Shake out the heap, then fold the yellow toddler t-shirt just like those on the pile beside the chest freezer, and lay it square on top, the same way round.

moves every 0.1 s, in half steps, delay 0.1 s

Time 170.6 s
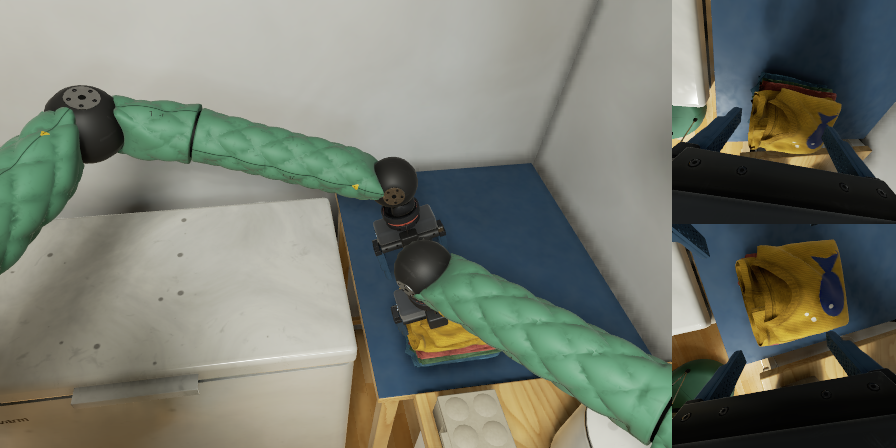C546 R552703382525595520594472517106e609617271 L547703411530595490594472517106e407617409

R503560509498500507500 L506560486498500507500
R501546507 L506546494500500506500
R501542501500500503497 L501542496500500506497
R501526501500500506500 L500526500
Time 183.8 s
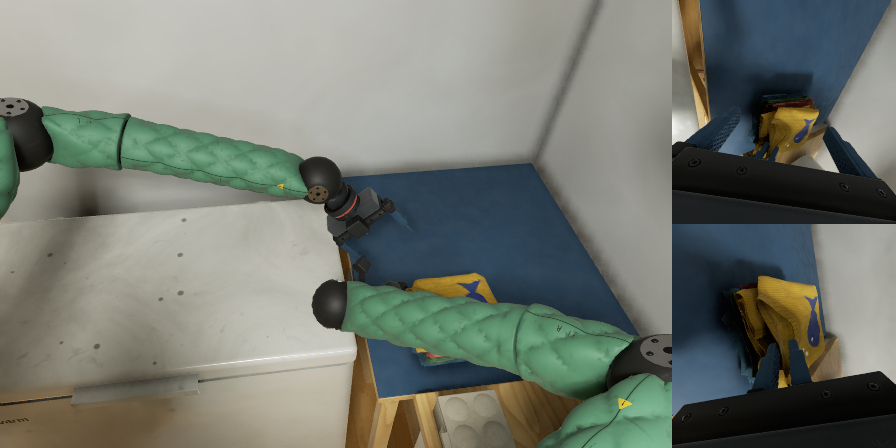C546 R550712394580553530553415509014e589619307 L532698425566575496575435513110e374625413

R482490495
R476484492500500503500
R475480491499500504510
R472476488498500507500 L500492497500498503500
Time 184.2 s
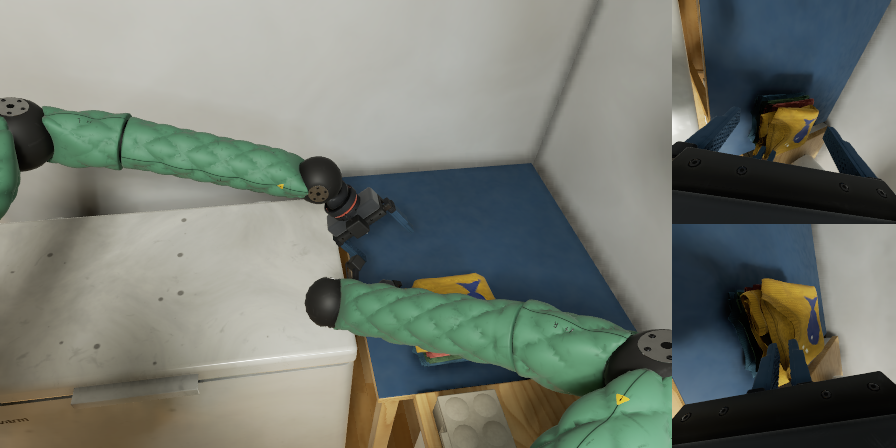C546 R545710394579554530554416509014e588618308 L532698425566575496575435513110e374625413

R469470485498500513531 L500486497
R475460480497500517500 L500476497500500506500
R481448474495500521540 L501468496500500508500
R491440464497500525540 L506458494498500513500
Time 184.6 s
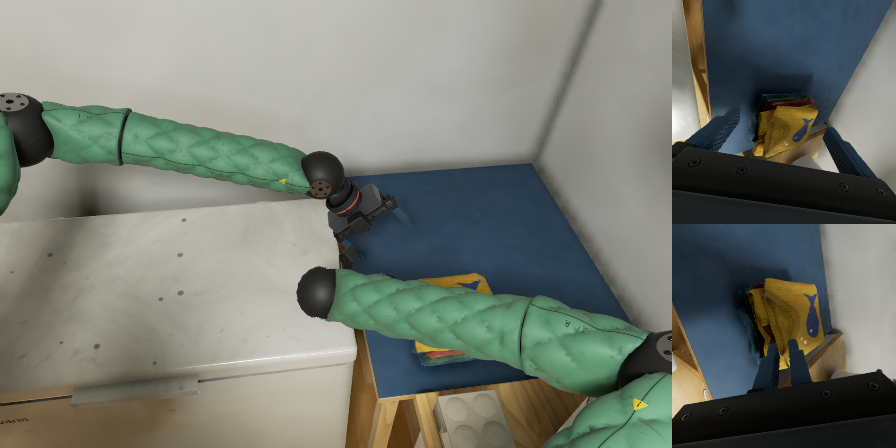C546 R540703390573562529562422511020e590615305 L533694425563578496577438514110e375623413

R502438459495500530540 L507458493497500514500
R514436456495502532540 L513454493498500516500
R521434458495502532539 L514454492497500517500
R525438459495500530500 L516454493498500516500
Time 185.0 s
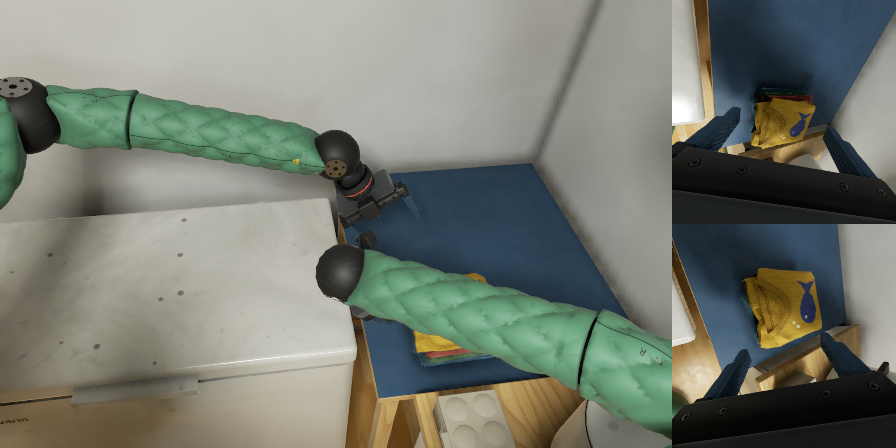C546 R542688381554580525580441513110e602607285 L535684424553585494584449516110e382613413

R526442464495500527500 L517460495498500513500
R523452469497500523500 L514464497498500513500
R516462476498500518500 L511474495498500510500
R509474486497500511500 L507484499498500507500
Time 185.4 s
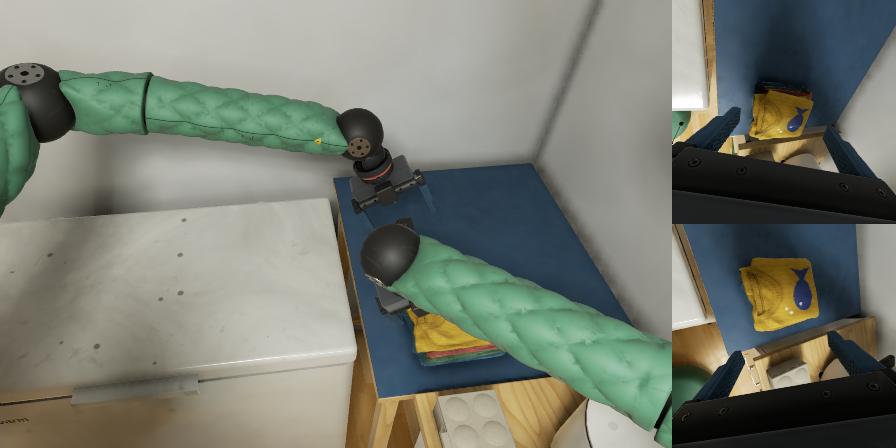C546 R547679375541588524588455515110e608605272 L539678423545589493589456516110e388609412

R503484494497500506500 L503490500
hold
L496496499500500500500
R496498499500500500500
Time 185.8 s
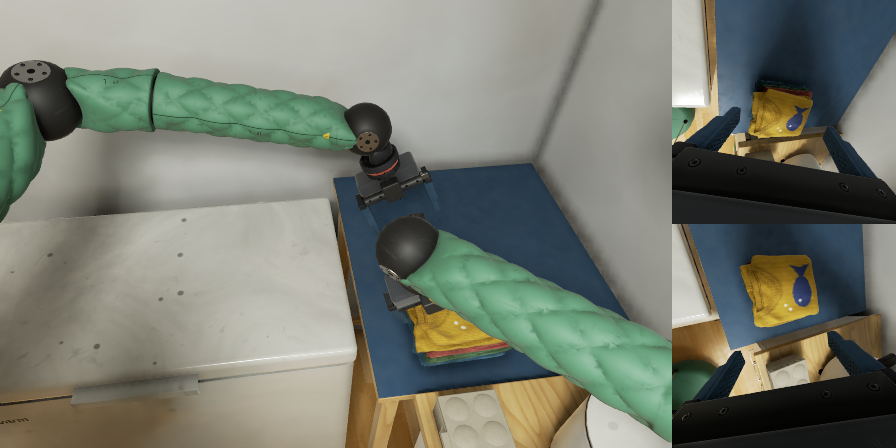C546 R549676374537590522590459516110e609604267 L540677423543590492590459516110e391607412

R497496497
hold
hold
R494498500 L496496501
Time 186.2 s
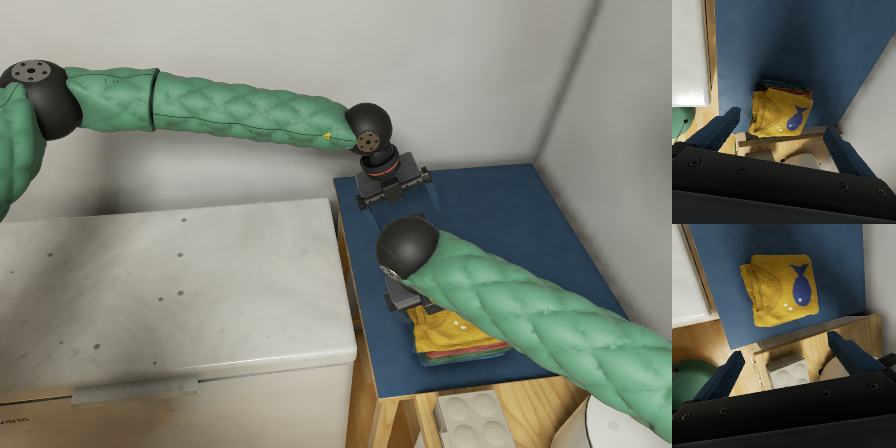C546 R549676373537590522590460516110e609604266 L540676423543590492590459516110e391607412

L494496503
hold
hold
hold
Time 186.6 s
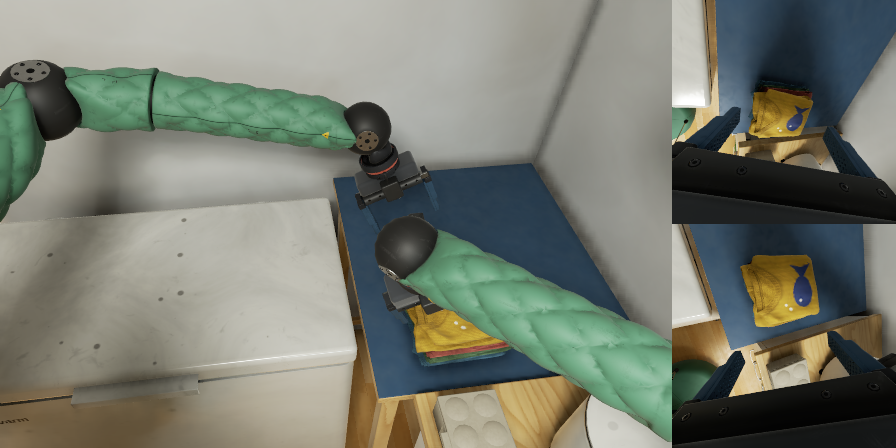C546 R548676373537590522590460516110e609605267 L540676424543590492590459516110e391607412

hold
hold
hold
hold
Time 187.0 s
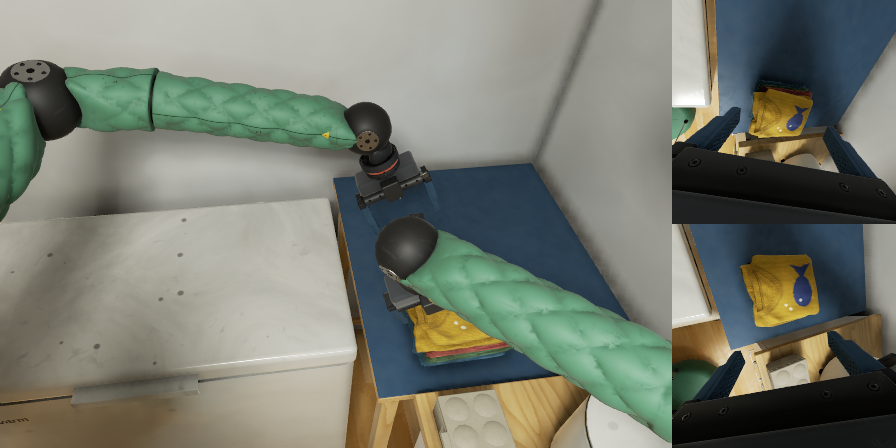C546 R549676373537590522590460516110e609605267 L540676423543590492590459516110e391607412

hold
hold
hold
hold
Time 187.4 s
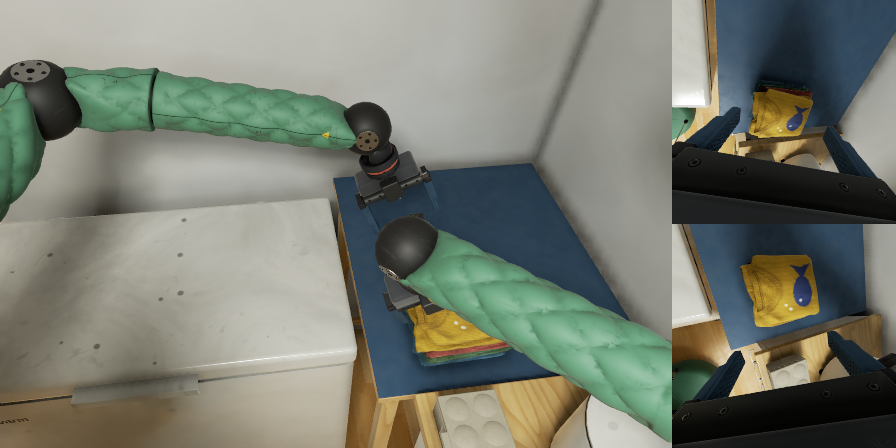C546 R548676373537590522590460516110e609605267 L540676424543590492590459516110e391607412

done
